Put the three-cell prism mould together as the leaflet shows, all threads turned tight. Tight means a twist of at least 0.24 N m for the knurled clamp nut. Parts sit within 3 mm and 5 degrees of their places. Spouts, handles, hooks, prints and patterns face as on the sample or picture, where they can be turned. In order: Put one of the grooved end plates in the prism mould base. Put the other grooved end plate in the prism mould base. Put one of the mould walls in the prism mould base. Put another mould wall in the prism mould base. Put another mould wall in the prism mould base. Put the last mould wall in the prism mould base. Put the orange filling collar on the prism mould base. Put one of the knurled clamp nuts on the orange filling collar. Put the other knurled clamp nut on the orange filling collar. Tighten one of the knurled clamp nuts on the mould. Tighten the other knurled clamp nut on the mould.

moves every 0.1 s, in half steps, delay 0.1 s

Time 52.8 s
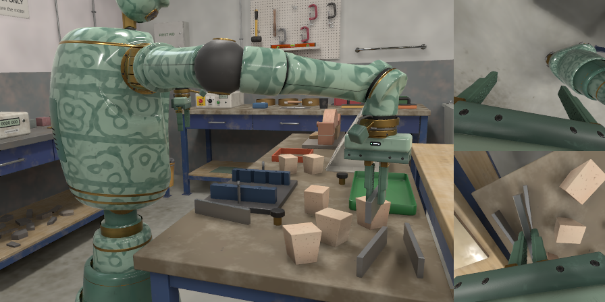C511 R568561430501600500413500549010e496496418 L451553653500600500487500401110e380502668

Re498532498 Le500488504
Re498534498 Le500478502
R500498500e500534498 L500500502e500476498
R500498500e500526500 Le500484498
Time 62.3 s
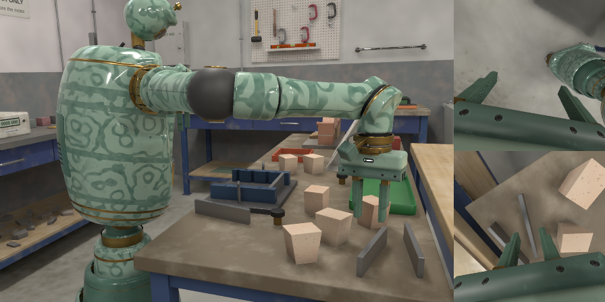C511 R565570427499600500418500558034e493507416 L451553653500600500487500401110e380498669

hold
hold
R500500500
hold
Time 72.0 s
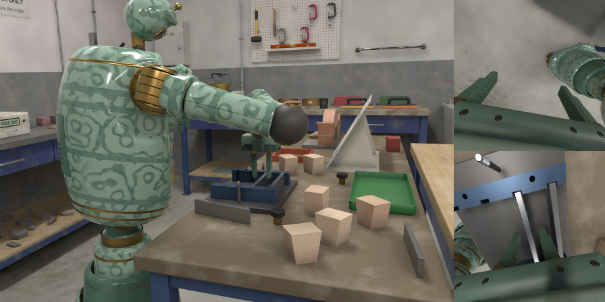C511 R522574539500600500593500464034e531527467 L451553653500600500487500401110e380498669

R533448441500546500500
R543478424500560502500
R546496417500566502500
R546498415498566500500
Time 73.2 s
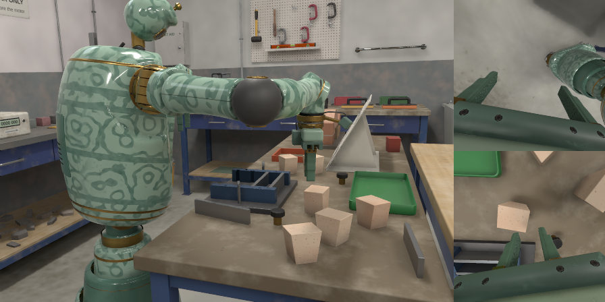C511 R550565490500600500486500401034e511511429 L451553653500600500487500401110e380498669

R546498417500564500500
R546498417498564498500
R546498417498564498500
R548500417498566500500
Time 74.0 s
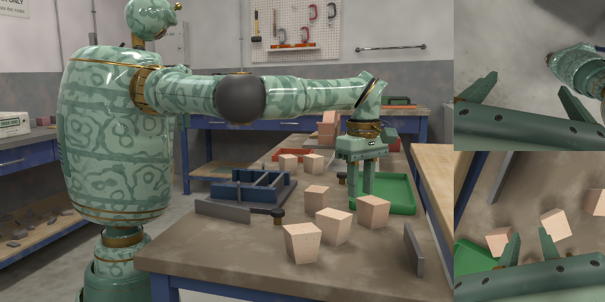C511 R570565454500600501410500456034e504509423 L451553653500600500487500401110e380498669

R548500417498564500500
R547500419498564500500
R547502421498564498500
R543506426498558498500
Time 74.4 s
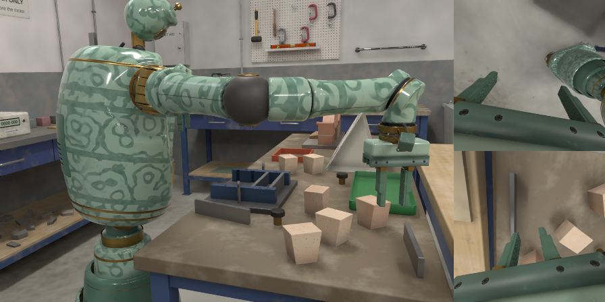C511 R580566436499600501400499503034e508510426 L451553653500600500487500401110e380498669

R530522451498538498500
R515536478498518498500e519504514
R505528493498506500500
hold
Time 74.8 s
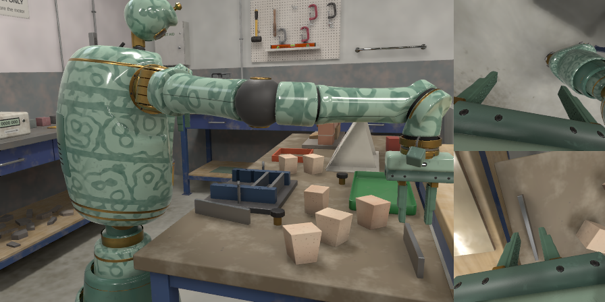C511 R586571427500600500404500527034e513512431 L451553653500600500487500401110e380498669

hold
hold
R504520504500498498500
R507540509500496498500
R505550509
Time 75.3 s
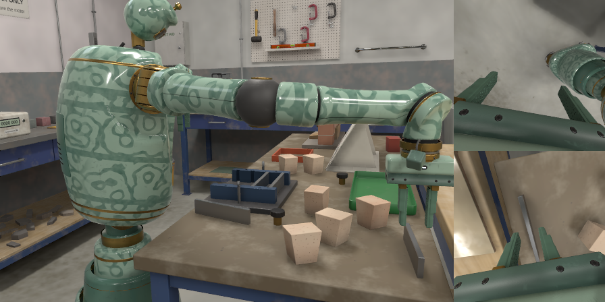C511 R586573427500600500404500527034e513512431 L451553653500600500487500401110e380498669

R503546506
R500542502
R500536500
R500522500
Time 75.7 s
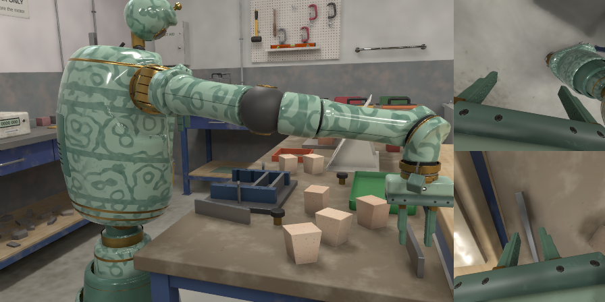C511 R587583429500600500403500526034e515516433 L451553653500600500487500401110e380498669

hold
hold
R498498500500500500466
hold
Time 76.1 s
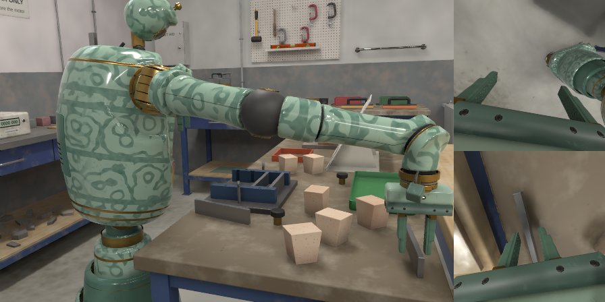C511 R587586429500600500403500526034e515517434 L451553653500600500487500401110e380498669

hold
hold
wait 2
R500472500
R500442500
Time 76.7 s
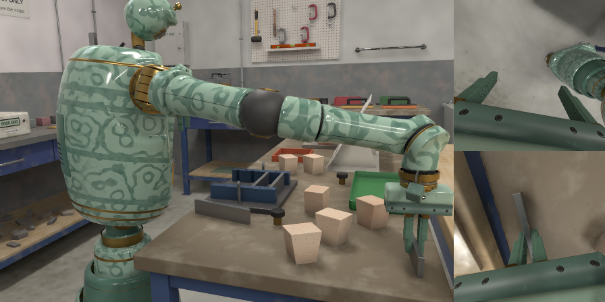C511 R587586429500600500403500526010e515517434 L451553653500600500487500401110e380498669

R498412502
R493394509502494500500
R478406530500478500500
R464430554500460500500
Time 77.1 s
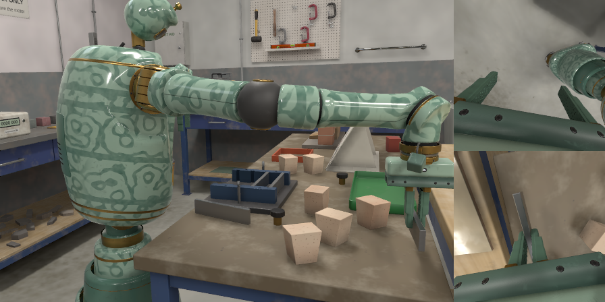C511 R586570429500600500403500524010e513512431 L451553653500600500487500401110e380498669

R451460573502444500500
R444484584502436502500
R442496588502434502500
R442496588502434500500
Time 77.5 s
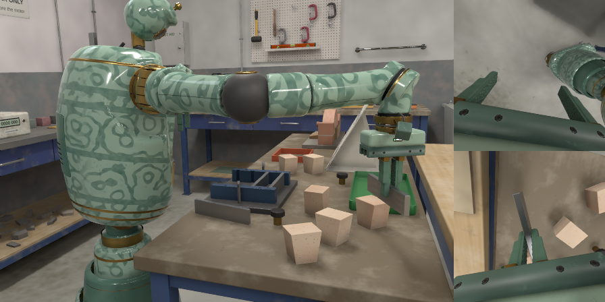C511 R577561443501600499401500487010e506509425 L451553653500600500487500401110e380498669

R442496588502434500500
R441496590502434502500
R441496590502434502500
R442498588502434502500
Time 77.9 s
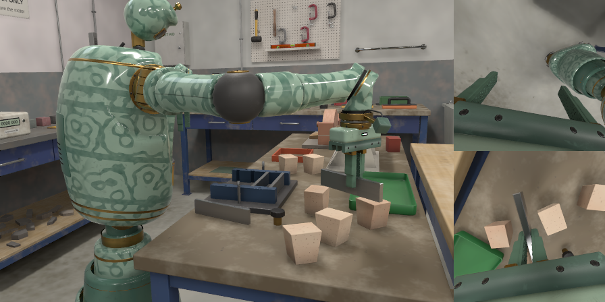C511 R565561461501600500418500443010e503508422 L451553653500600500487500401110e380498669

R440498588502434502500
R440496588502434500500e519500514
R442496588502434500500e524500519
R442496588502434502500e531504526
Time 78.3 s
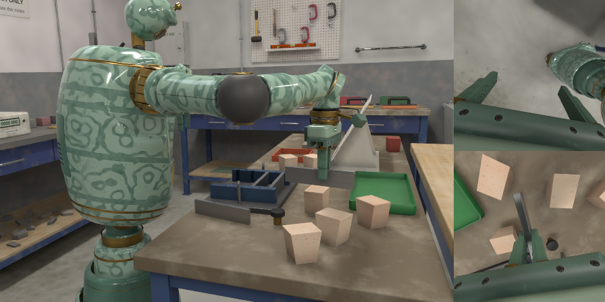C511 R553561480501600500454500411010e505509424 L451553653500600500487500401110e380498669

R442496588500434502500e538510535
R442496588500434500500e540510537
R442496588502434502500e545512547
R442496586502436502500e548510556
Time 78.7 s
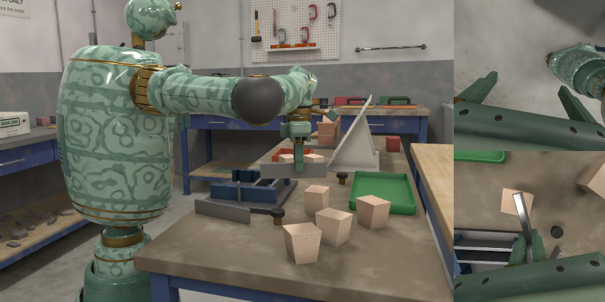C511 R539561500501600500507500400010e515511433 L451553653500600500487500401110e380498669

R442498586500436502500e551510564
R442496586500434500500e550510572
R442496586502434500500e547512580
R442496584502436502500
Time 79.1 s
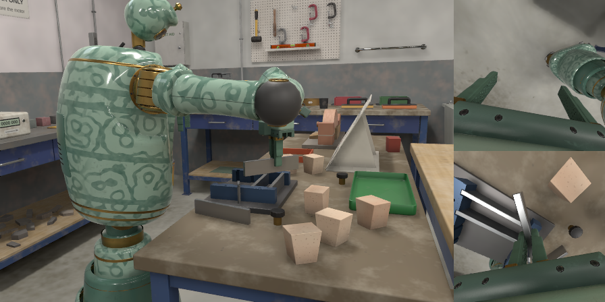C511 R528561517500600500548500412010e524513444 L451553653500600500487500401110e380498669

R442496584500436502500
R444498584500438500500
R449508577500444500500
R457520563500452502500
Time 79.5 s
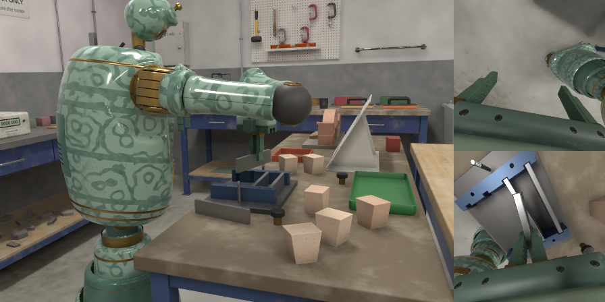C511 R516561535500600500583500444010e532516465 L451553653500600500487500401110e380498669

R473534539502470502500
R488542515502486500500
R498528502
hold
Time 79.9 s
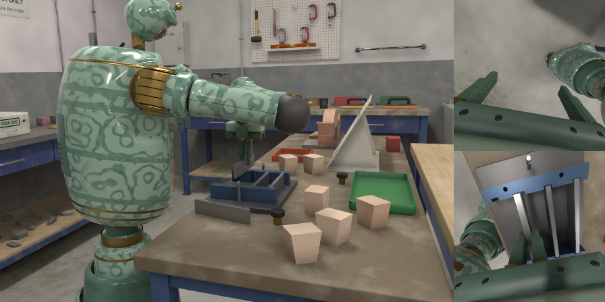C511 R510568544500600501594500467010e533523476 L451553653500600500487500401110e380498669

hold
hold
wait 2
R500496498
hold
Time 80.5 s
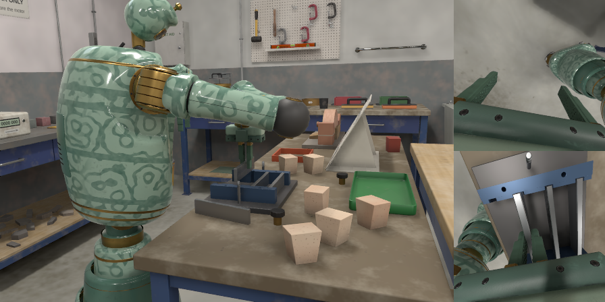C511 R510570544500600501594500466010e533524476 L451553653500600500487500401110e380498669

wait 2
R498498498
R496502496500500502500
R496506496
R498506498
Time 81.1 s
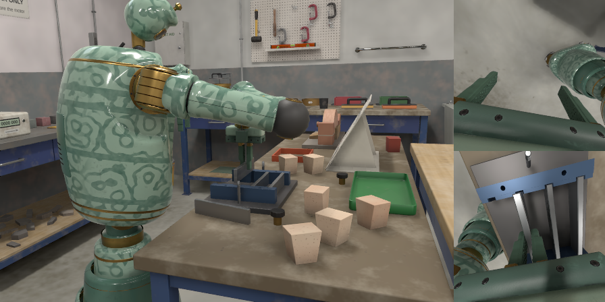C511 R510571544499600501594501466010e533525475 L451553653500600500487500401110e380498669

R498506500
R498508500
R498508500
R500508500
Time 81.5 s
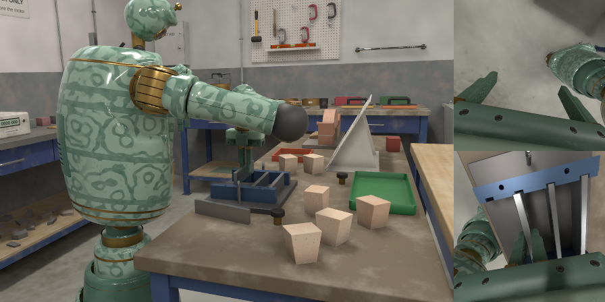C511 R509573544499600501594501466010e532527475 L451553653500600500487500401110e380498669

R498506500
R498506498
R498506498
R500508500
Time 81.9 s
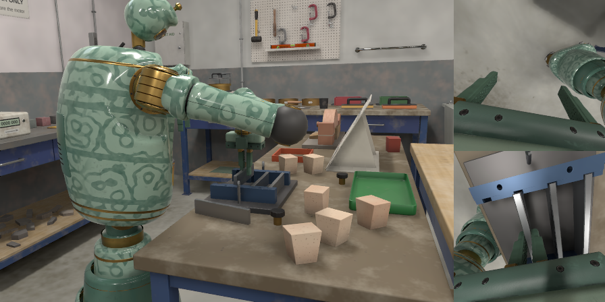C511 R509576544499600501594501466010e532529474 L451553653500600500487500401110e380498669

R498508500
R498508500
R500506500
R500506498
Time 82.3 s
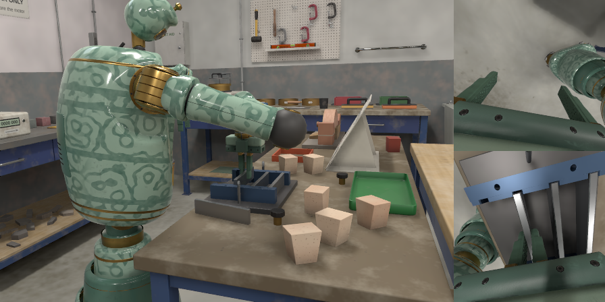C511 R509578544499600501594501466010e531531474 L451553653500600500487500401110e380498669

R498506498
R498508500
R500508500
R500508500
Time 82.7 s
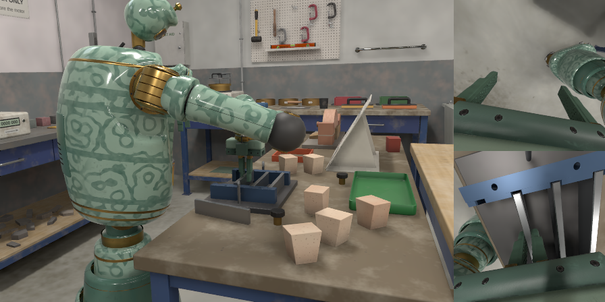C511 R509580544499600501594501466010e531532474 L451553653500600500487500401110e380498669

R498506498
R498506498
R500506498500500500500
R500496500
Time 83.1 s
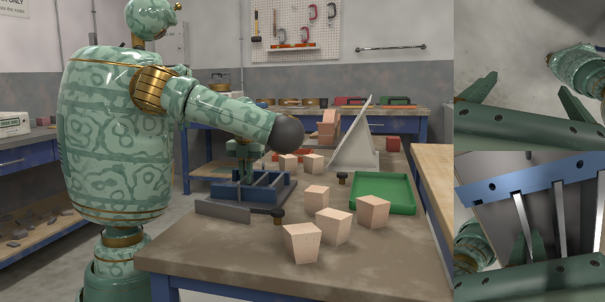C511 R509582544499600501594501466010e530534473 L451553653500600500487500401110e380498669

hold
hold
hold
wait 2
R498500498500500500514
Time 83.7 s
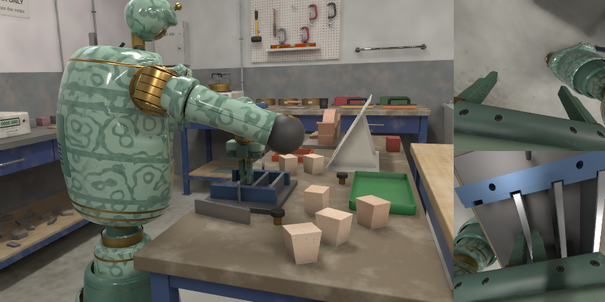C511 R509582544499600501594501466010e530534473 L451553653500600500487500401110e380498669

hold
hold
R500498500
hold
hold
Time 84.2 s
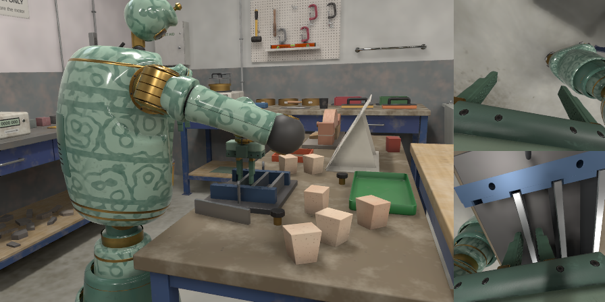C511 R509582544499600501594501466024e530534473 L451553653500600500487500401110e380498669

R500476500
R500450500500502500510
R502430496500512500500
R507424491500524500500
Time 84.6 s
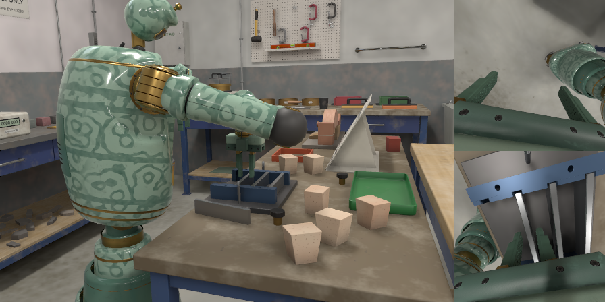C511 R510575544499600501594501465034e532530474 L451553653500600500487500401110e380498669

R514444483500540500500
R518474480498552500500
R519494478498556500500
R518500480498556500500
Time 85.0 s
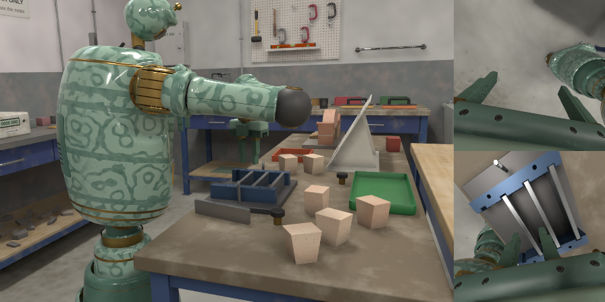C511 R513565540500600501578501438034e534518471 L451553653500600500487500401110e380498669

R516500484498544500500
R512498487500532500500
R505498493500518500500
hold
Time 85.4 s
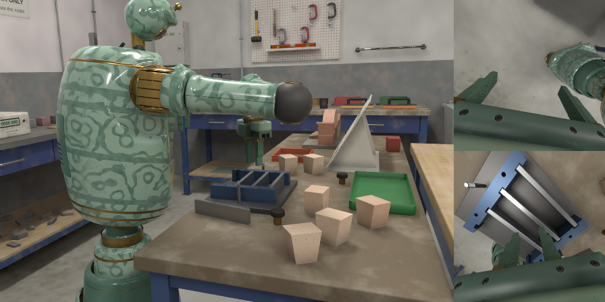C511 R516565537500600500556500417034e533515466 L451553653500600500487500401110e380498669

R500500500
hold
hold
B500502494
B501505484
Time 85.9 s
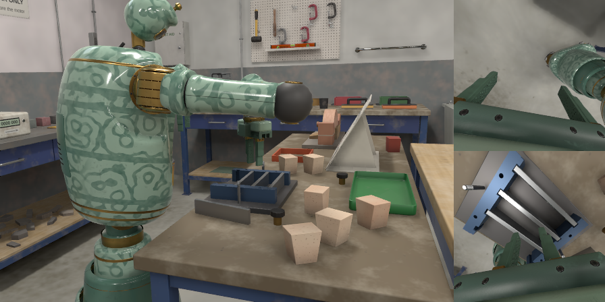C511 R516565537500600500555500417034e533515466 L451553653500600500487500401110e380498669

B502508472
B502511461
B503514450
B504516441
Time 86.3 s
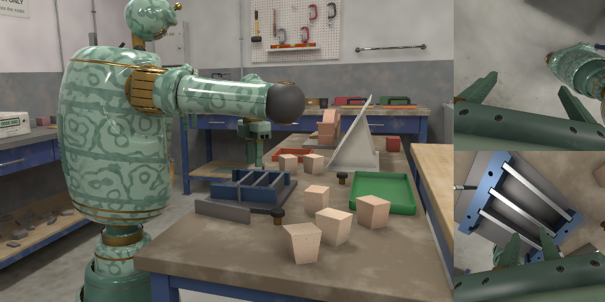C511 R515565532500600500549500413034e527515460 L459553653500600500480500402110e390498674

B504518434
B505520428
B505522423
B505522421
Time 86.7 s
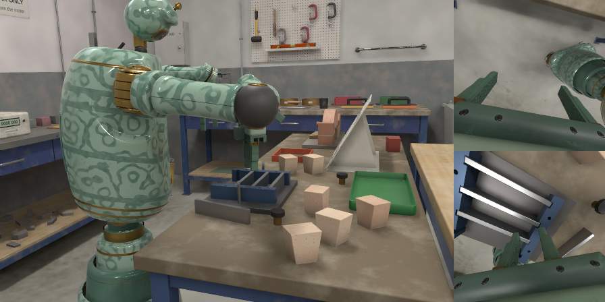C511 R512565520500600500531500405034e510515448 L480553650500600500461500408110e416498684

B505522421
B506521423
B505521426
B504520430
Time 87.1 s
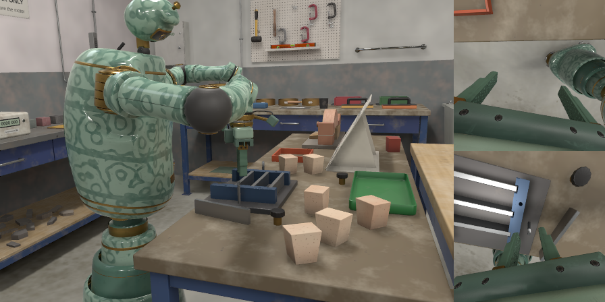C511 R505565507500600500508500400034e486515437 L504553641500600500441500419110e450498689

B504517437
B504515446
B503513455
B502510465
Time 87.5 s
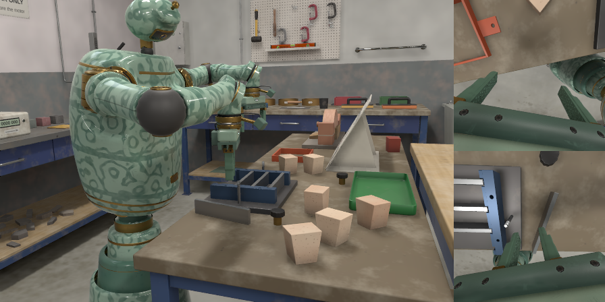C511 R498565498500600500489500401034e465515433 L522553629500600500427500432110e478498687

B501506477
B500503489
hold
hold
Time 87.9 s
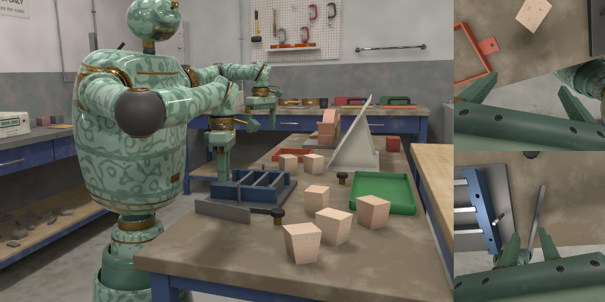C511 R494565495500600500482500402034e457515432 L528553624500600500422500438110e488498684

hold
hold
R498500491500516500500
R499500483500534500500
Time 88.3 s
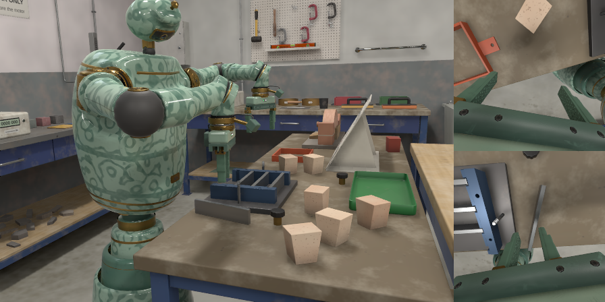C511 R494565495500600500482500402034e457515433 L528553624500600500422500438110e488498685

R500500474500548500500
R501506472500552500500
R500524480500540500500
R500538490499520498500
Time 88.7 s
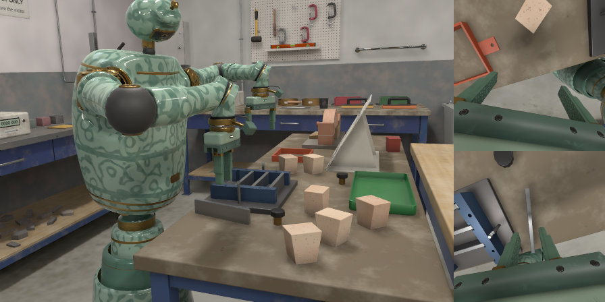C511 R494566490500600501452500412034e453513430 L528553624500600500422500438110e488498685

R499528496499508498500
hold
R498500501
hold
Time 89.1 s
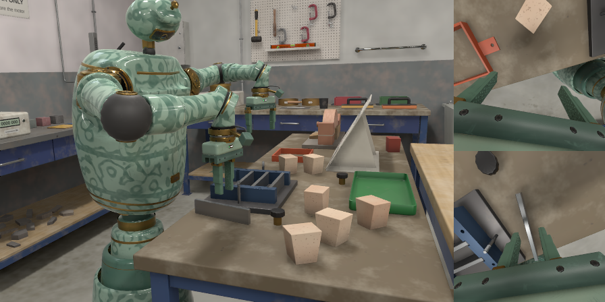C511 R494571489500600500444500417034e451516430 L528553624500600500422500438110e488498685

hold
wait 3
R501498502
hold
hold
